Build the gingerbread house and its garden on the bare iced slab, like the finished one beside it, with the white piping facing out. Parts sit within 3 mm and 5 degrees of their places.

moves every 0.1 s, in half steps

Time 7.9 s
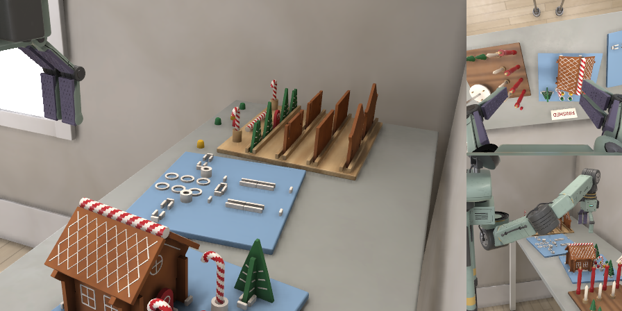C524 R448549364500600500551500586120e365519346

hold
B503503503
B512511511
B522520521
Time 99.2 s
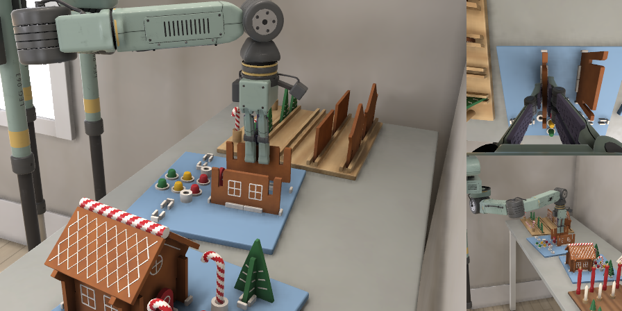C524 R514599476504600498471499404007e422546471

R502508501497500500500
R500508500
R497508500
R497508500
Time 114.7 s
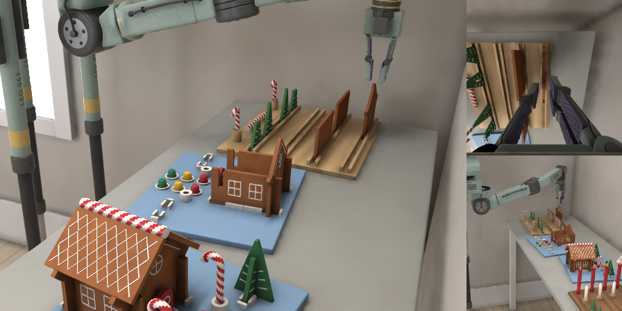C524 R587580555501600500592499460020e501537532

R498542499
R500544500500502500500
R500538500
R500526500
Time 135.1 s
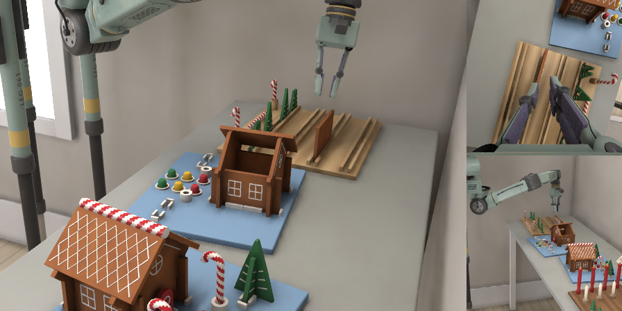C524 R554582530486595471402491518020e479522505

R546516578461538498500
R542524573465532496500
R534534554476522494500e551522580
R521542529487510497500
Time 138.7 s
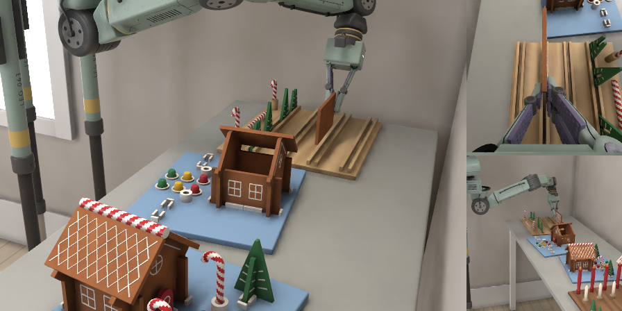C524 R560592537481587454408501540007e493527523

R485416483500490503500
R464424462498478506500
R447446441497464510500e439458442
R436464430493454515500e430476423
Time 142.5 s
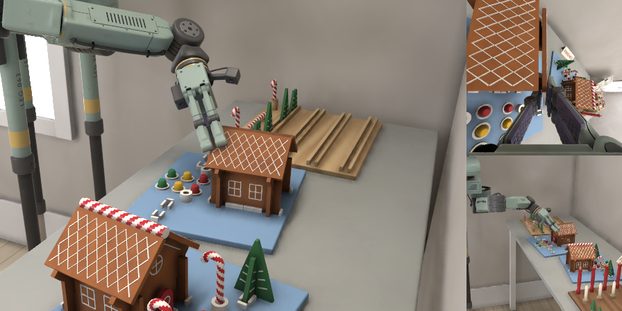C524 R493589463529555421481423439007e395537476

hold
hold
R500500500500500500508
hold
hold
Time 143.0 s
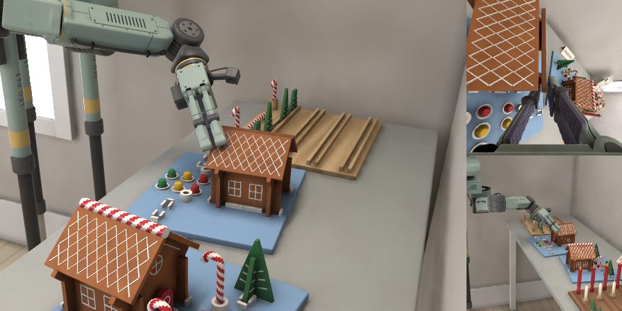C524 R493589463529555421481423439014e395537476

hold
hold
hold
R495492514502506504500
R489482527503510510500
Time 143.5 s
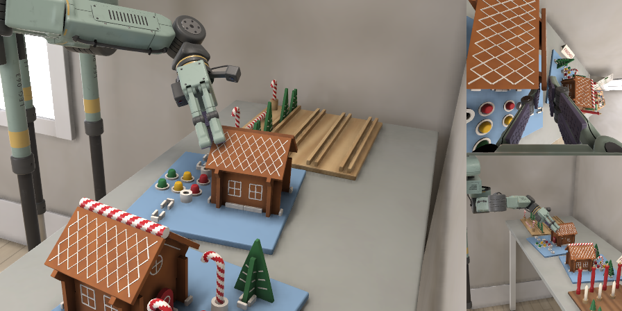C524 R493589464527556421481423439015e396536476

R485474539503516512500
R481466551505518516513
R483464571508516522500
R491468589513508525500
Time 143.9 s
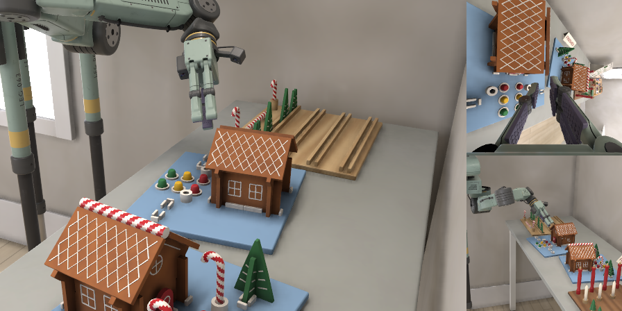C524 R489581479509562422484424437024e408530476

R505482598518492529500e572446518
R517496602524478534500e568450520
R526506606529468535500
R533514604531464535500
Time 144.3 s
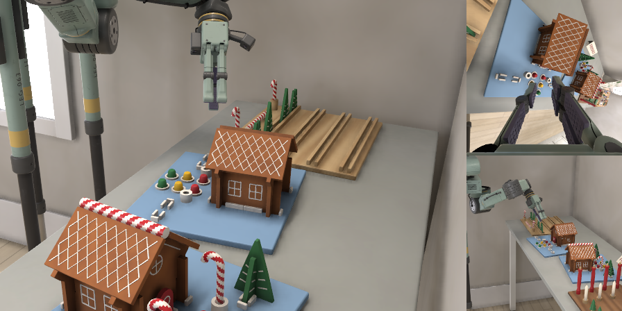C524 R492580498505575434510434426028e423522478

R537518602531462532500
R538520601532462527500
R540522599533460526500
R541522597532458525500
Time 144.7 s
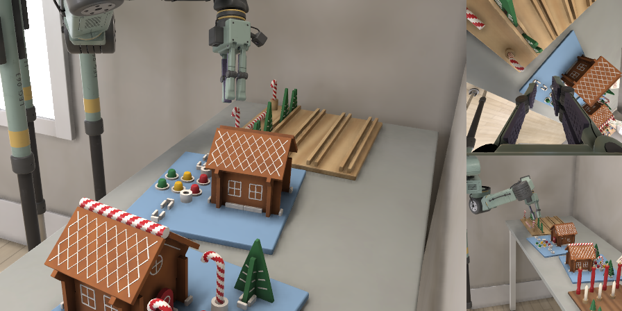C524 R502584523503590457549461422028e440526480

R540522602532456520500e577546509
R538522601532454517500e570544511
R540526599532454515500e558518520
R539530596531456512500e552520518
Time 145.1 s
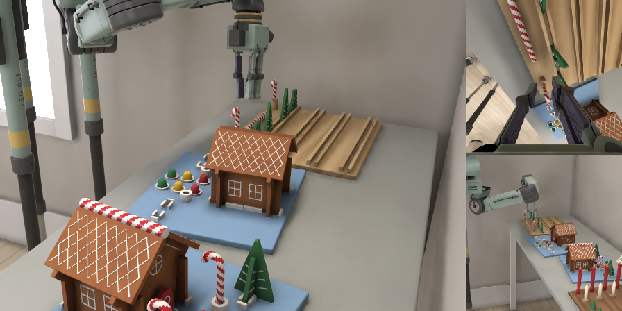C524 R511590545501598480577487438028e456532483

R537540592532456507500
R533550581529460505500
R525556562520472503500
R517556541513484500500
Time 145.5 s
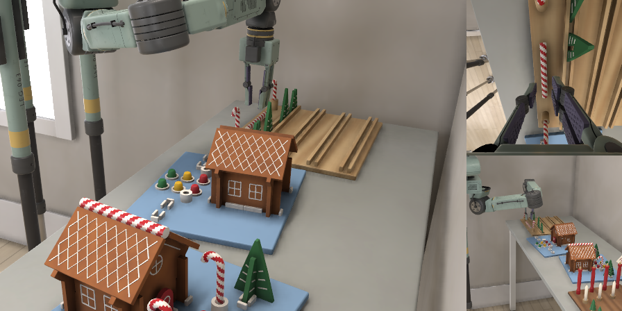C524 R517601561499600498591500458028e468543486

R507542518
R501528506503498500500
R500516500
R501508498
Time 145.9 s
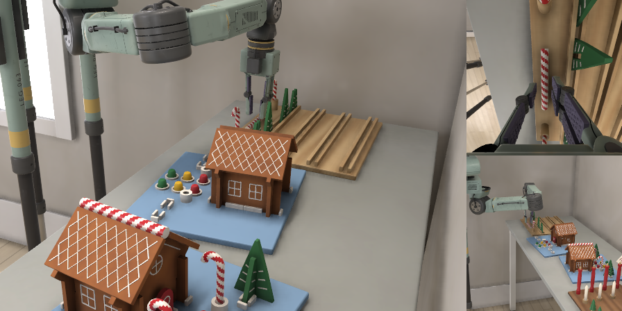C524 R518607562499600500592501460028e469548486

hold
R500502500
hold
R500500500
R500500500
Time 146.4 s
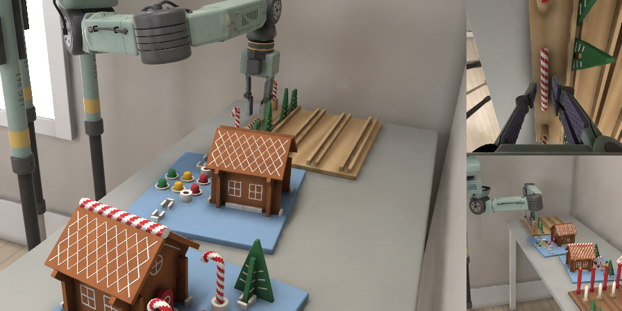C524 R518607562500600500591500460028e469548486

R503508502
R504518505
R502520504
R499516502
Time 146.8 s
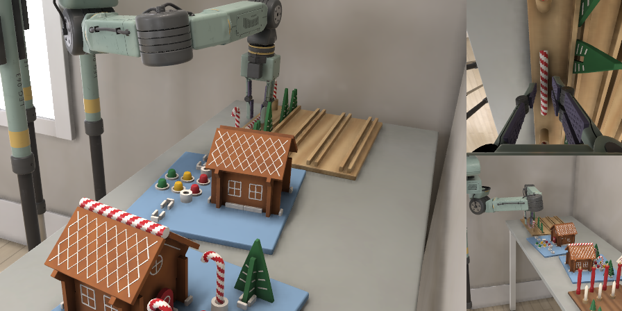C524 R518610563500600500591500460028e470549487

R500510500
R501508498
hold
hold
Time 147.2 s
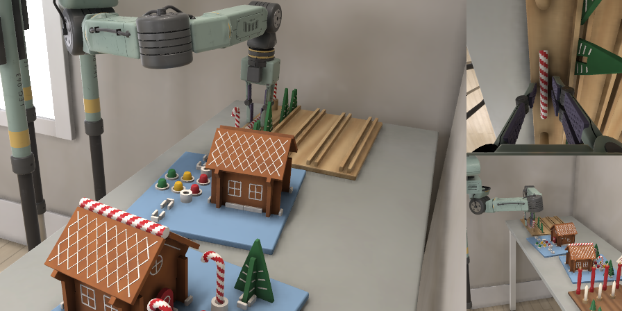C524 R518612563500600500591500460028e470550487

R500500500498500499483
hold
hold
hold
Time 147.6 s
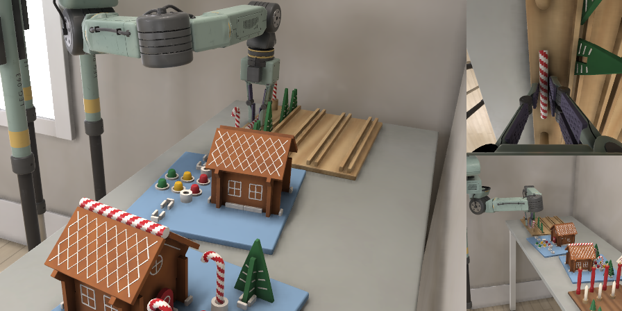C524 R518612563500600499592500460014e470550487

hold
hold
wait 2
R498484499
R498464496500502500500
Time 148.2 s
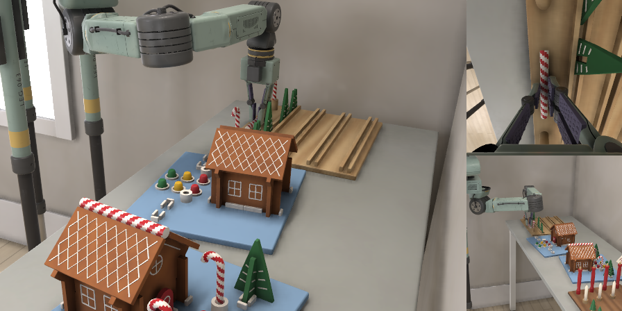C524 R518611563500600499592500460013e470549487

R499440484500508500500
R499426469502516501500
R496424449502528501500
R495430428500538500500
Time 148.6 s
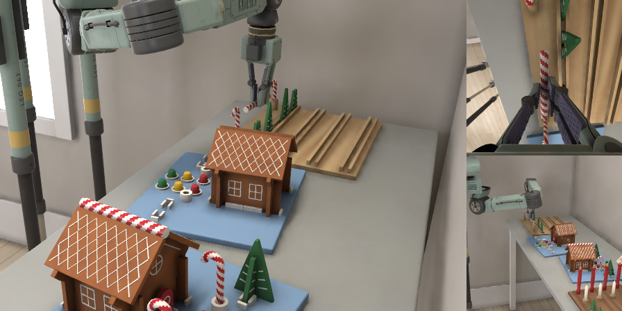C524 R518598558500600500587500452013e464542484

R495440415500544500500
R496452408500544500500
R494464404499544502500
R493470401499544502500
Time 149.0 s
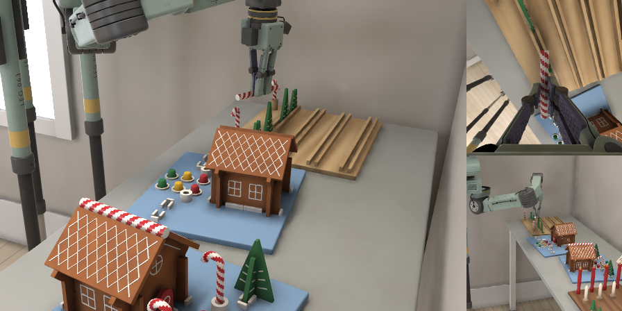C524 R516584536500600500564500423013e448537478

R493474401500542500500e441496482
R494476399500544500500
R494476399499544502500
R494476399499544502500
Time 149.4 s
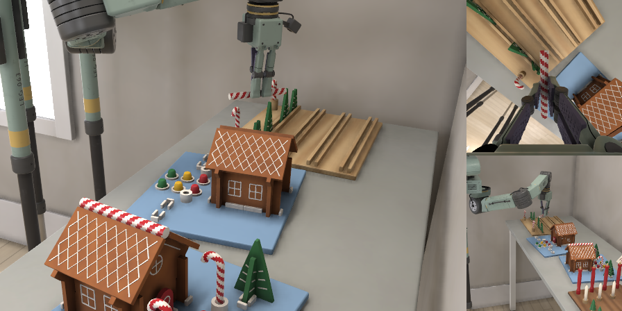C524 R515579514500600501535501406013e435535475

R494476399497544500500
R493474398497544500500
R493474398498544499500
R495478402500542500500
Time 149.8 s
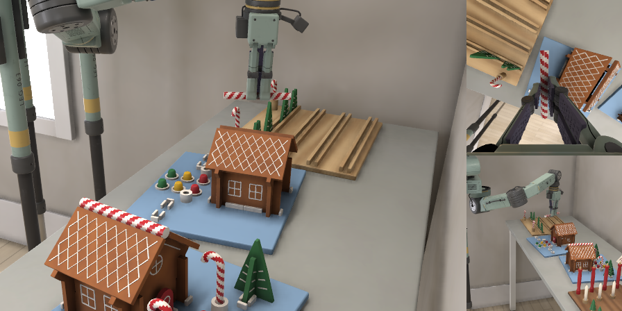C524 R513573492500600500501500400013e427533474

R494480399499540502500
R493486401497538500500
R495502415497528500500
R497520432498516499500
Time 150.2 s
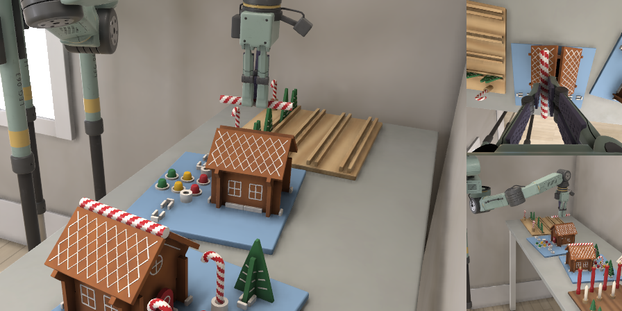C524 R512570473499600500476500403013e425531475

R499530459498508499500
R499530484
R500522497
R502514501500500500500
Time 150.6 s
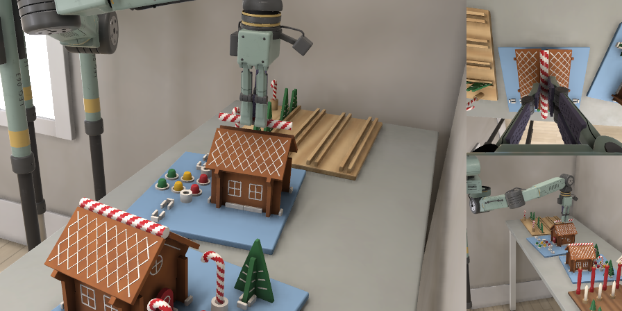C524 R511576465500600500470500405013e424534474

R502508501
R500504500
hold
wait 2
R500502500
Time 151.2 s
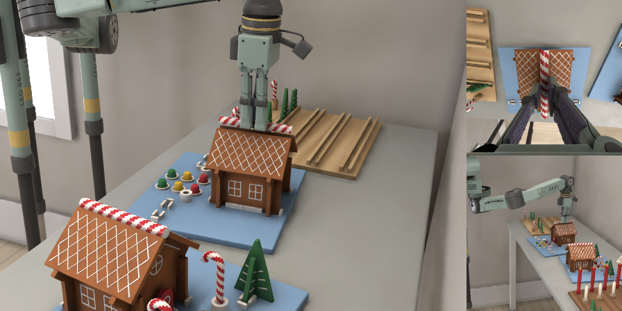C524 R511578465500600500470500405013e424535473

R500506500
R500508500500498500500
R500508500
R500506500
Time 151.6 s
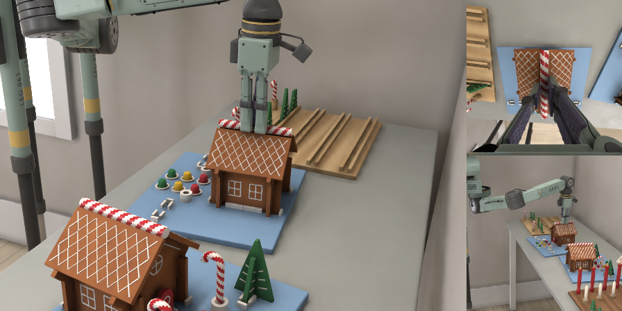C524 R511579465500600500471500404013e423536473

R500504500
hold
hold
hold
R500500500500500500508
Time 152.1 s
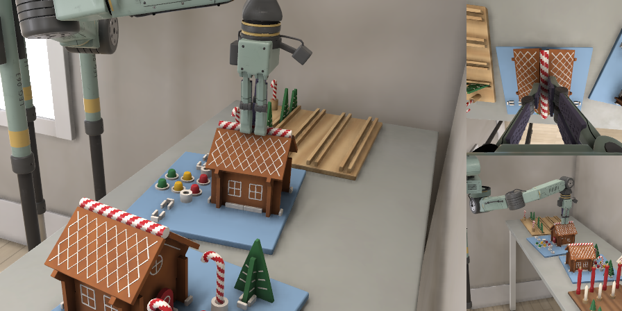C524 R511580465500600500471500404013e423536473

hold
hold
hold
hold
hold
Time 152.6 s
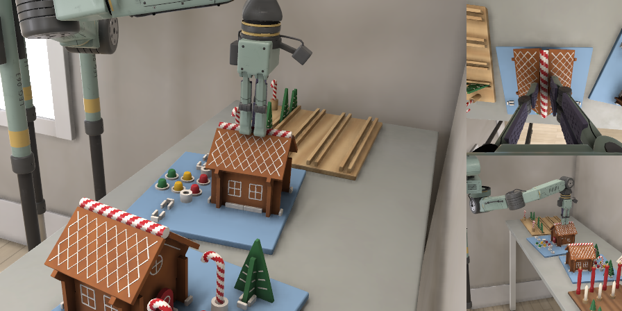C524 R511580465500600500471500404022e423536473

R500486500500500500497
R500470503
R502460517500494500500
R504460534500484500500
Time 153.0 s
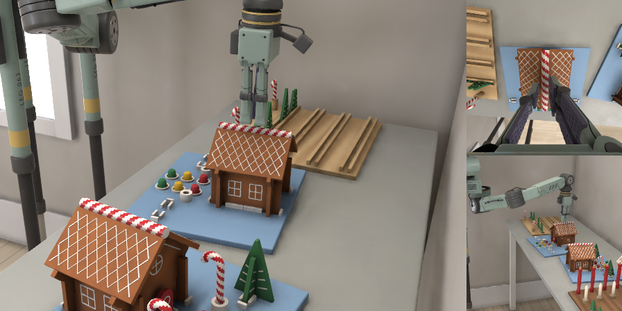C524 R512574466500600500473500404019e424533474

R505476559500464500500
R505496582500444500500
R508512595500434500500
R506522596500430500500
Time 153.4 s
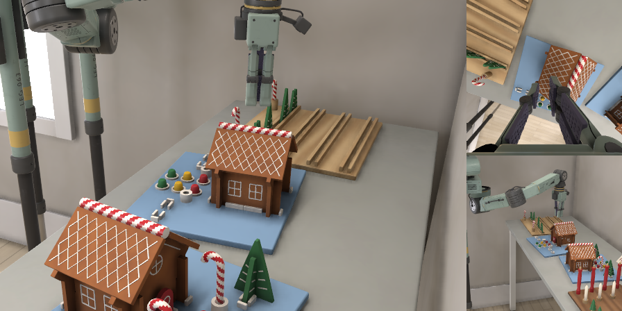C524 R513572483500600499510499401019e426533474

R506526593502430501500e516500502
R506528596502428501500e522496504
R508528597500428500500
R506530593503430500500
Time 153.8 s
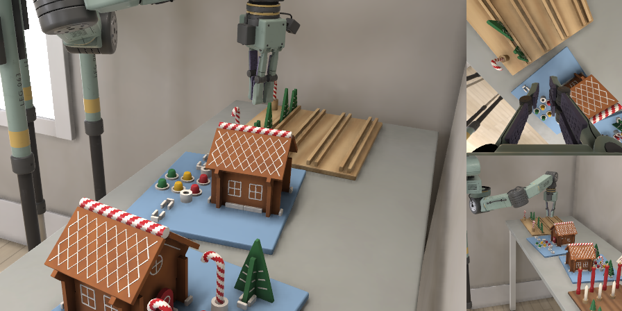C524 R515578504500600499560499420019e431534475

R506538591503432500500
R506544581500438500500
R505548559500454500500
R503546535503474500500
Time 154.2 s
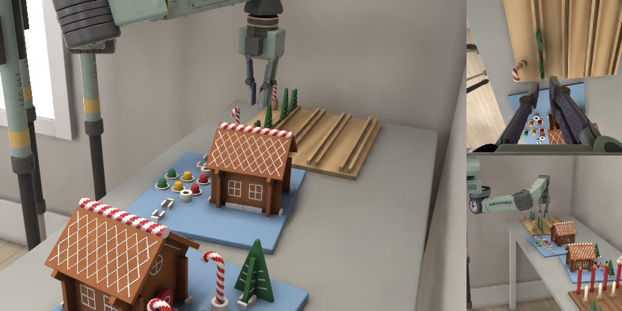C524 R516587521500600499589499455019e440540475

R501536516503488500500
R501522506
R502514501
R500510500
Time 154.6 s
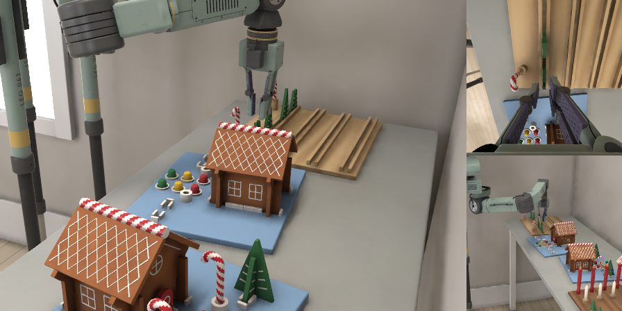C524 R516593523500600500592500460019e441543474

hold
hold
hold
R500512500
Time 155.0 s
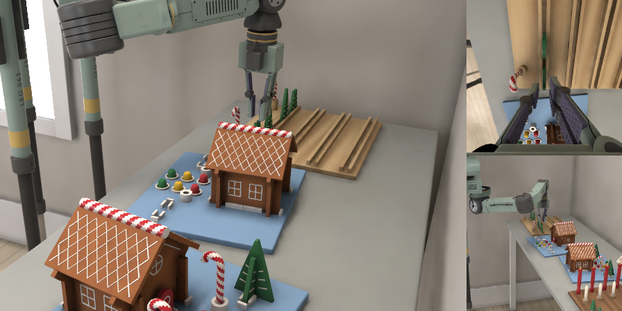C524 R516594523500600500592500460019e441544474

R500526500
R500536500
R500538500
R500532500
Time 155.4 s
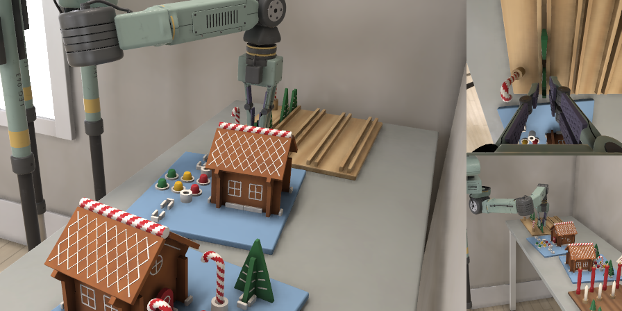C524 R516602523500600500592500460019e441547473

R500522500
R500512500
R500508500
hold
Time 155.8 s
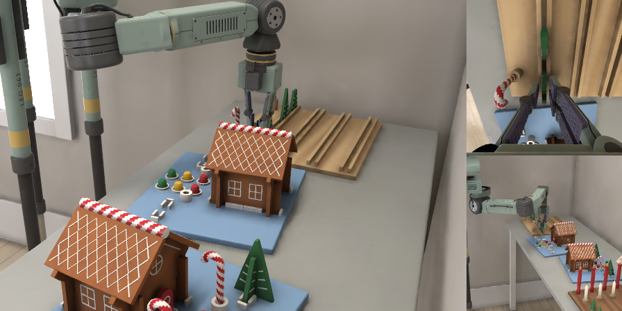C524 R516605523500600500592500460019e441549473

hold
R500500500500500500489
hold
hold
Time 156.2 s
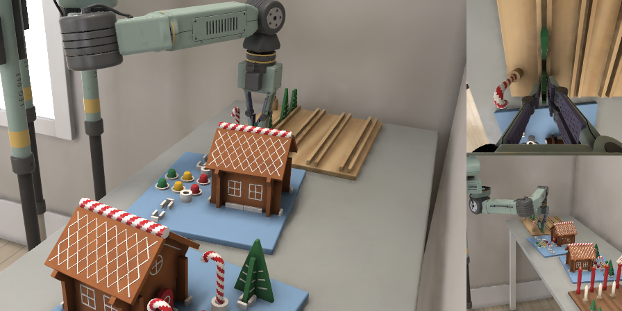C524 R516605523500600500592500460009e441549473

hold
hold
hold
R500484500
R500468500
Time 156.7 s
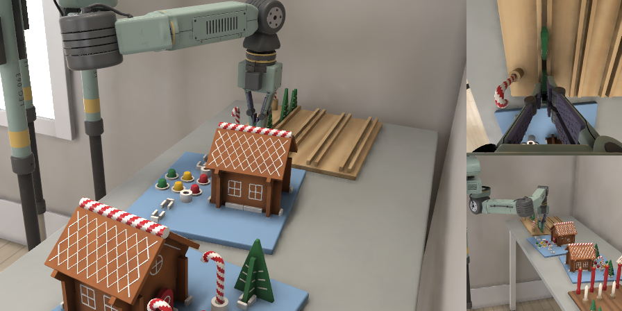C524 R516604523500600500592500460007e441548473

R500450500
R498440496
R491432485
R482432468
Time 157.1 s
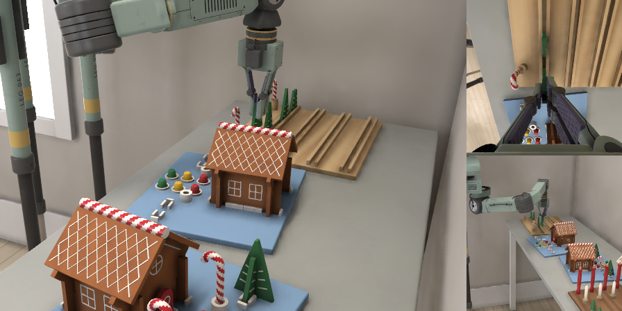C524 R516593523500600500592500460007e439542474

R470446444501498498500
R458464424503496500500e419474493
R451480416503496500500e412480495
R449490412503496500500
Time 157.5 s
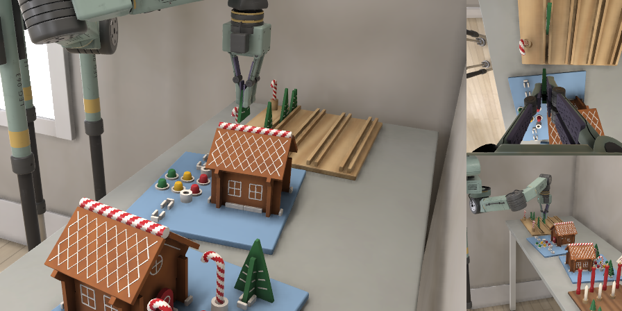C524 R506582507501600502592499462007e423537473

R450498411503496500500e422514496
R449502410502496501500e422490506
R449502412502496501500e427488509
R449500410501496498500
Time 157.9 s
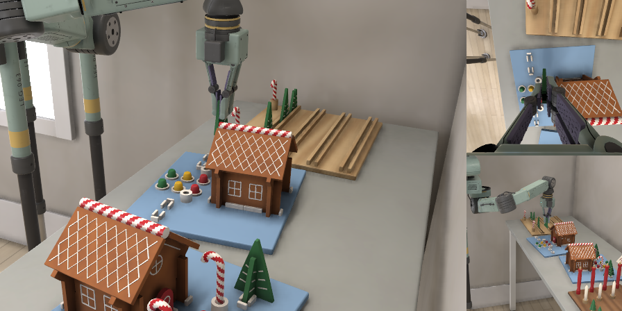C524 R496582489501600504594500465007e406538473

R452502412501496498500
R449504412503496500500e446492514
R451508414e453488514
R447514411501496498500e460506509
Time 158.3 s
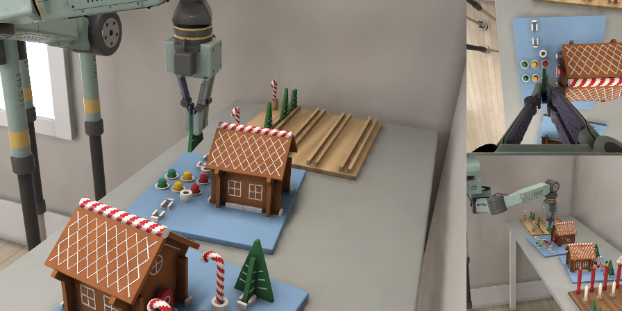C524 R484582467502600506595500467007e394539476

R452528415503496500500
R456540420503496500500
R465552440
R476560459
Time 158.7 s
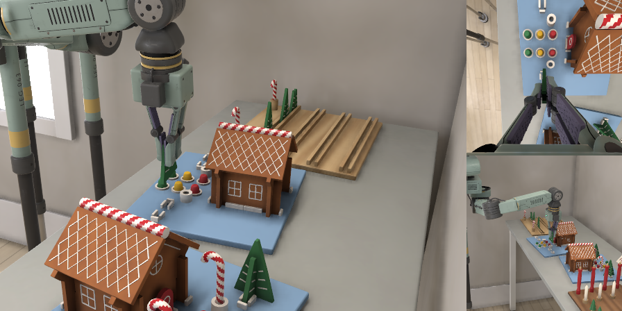C524 R474591451503600509595500470007e388545476

R490548480
R498534493
R498522499
R500512500
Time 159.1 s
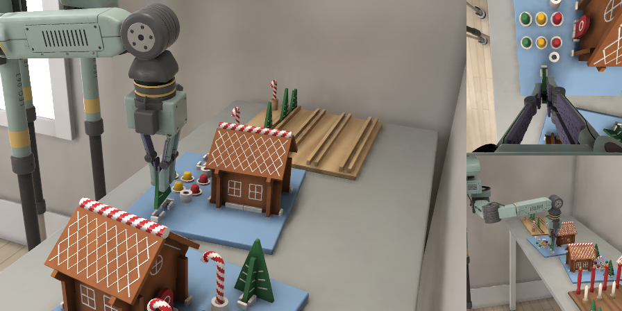C524 R472599448503600508595500470007e387549476

R502506501
R502504501
R500502500
hold
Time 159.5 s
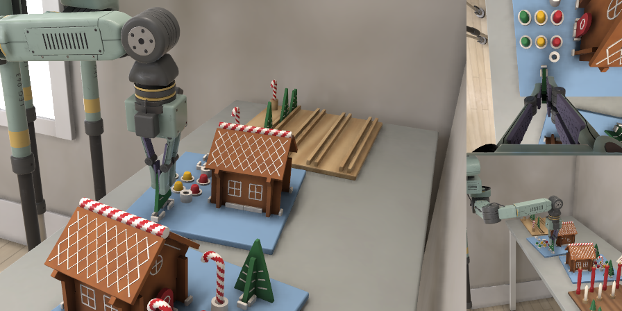C524 R472600448503600508595500470007e387550476

hold
R500502500
R502506501
R502510501503500500500
R500510500
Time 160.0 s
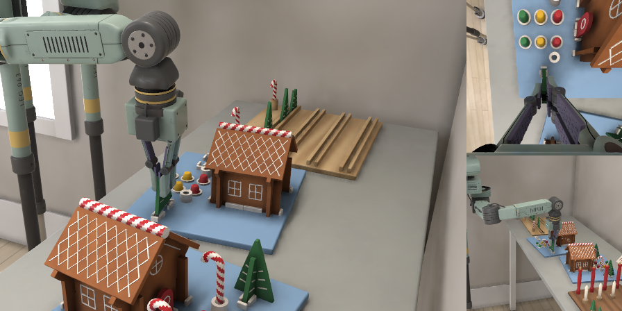C524 R472602448503600509595500470007e387551476

R498508499500500500500
R498506499
R498506499
R500506500
